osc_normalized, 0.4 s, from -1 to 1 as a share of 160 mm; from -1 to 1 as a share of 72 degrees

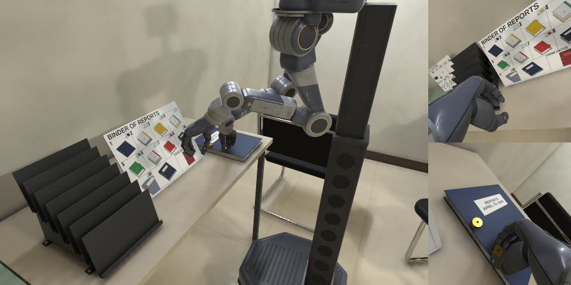R 417 -82 43, 0 0 -100, 30 -95 0, 23, tips 16 28 124, 21 65 125, 4 66 125, -13 61 121, -28 64 110. L 344 302 240, 0 0 -100, -97 -26 0, 20, tips 15 -29 124, 21 -64 126, 4 -64 125, -12 -65 122, -28 -67 109. Base. Camera -96 1077 739, 39 -80 -47, -90 -44 -1

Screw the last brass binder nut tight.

[-0.011, 0.005, -0.003, 0.005, 0.004, 0.591, 0.45, 0.001, -0.005, 0.007, 0.000, 0.004, 0.008, 0.000, 0.000, 0.000, 0.000, 0.036, 0.000, 0.000, 0.040, 0.000, -0.001, -0.001, 0.001, 0.000, 0.000, 0.000, 0.60, 0.000, 0.000, 0.000, 0.000, 0.000, 0.000, 0.000, 0.000, 0.000, 0.000, 0.000, 0.000, 0.000, 0.000, 0.000, 0.000, 0.000, 0.000]
